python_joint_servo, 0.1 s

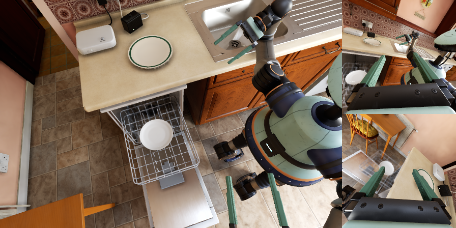R joints 112 128 -28 137 -52 92 -9, 193 -371 628, 87 2 -50, 27 -86 43, 80. L joints 78 28 -29 80 -39 87 -14, 393 65 705, -40 -92 -7, -84 33 43, 80. Torso joints 265. Camera 553 44 1148, -12 -43 -90, -93 38 -6
right.servo_j([1.957, 2.238, -0.491, 2.394, -0.903, 1.599, -0.149])
right.gripper.move(0.080)
left.servo_j([1.361, 0.483, -0.500, 1.400, -0.684, 1.527, -0.243])
left.gripper.move(0.080)
torso.move(0.265)

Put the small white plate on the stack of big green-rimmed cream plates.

pass
